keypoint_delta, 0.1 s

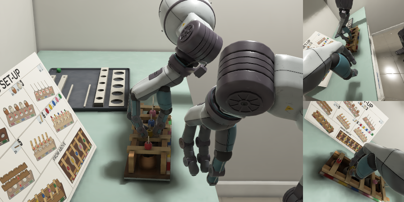R 3 472 961, 1 100 1, -100 1 5, 9, tips 22 42 153, 34 72 155, 9 71 155. L 110 417 678, 0 100 0, 40 0 -91, 20, tips 21 -38 153, 30 -78 155, 6 -78 154. Base. Camera 559, 1 38 92, 100 -2 0

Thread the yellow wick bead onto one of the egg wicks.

R500500500491501501510501500t500505499i500498499m500497499 L500500500502501497498501505t500500500i500500500m500500500 B500500500
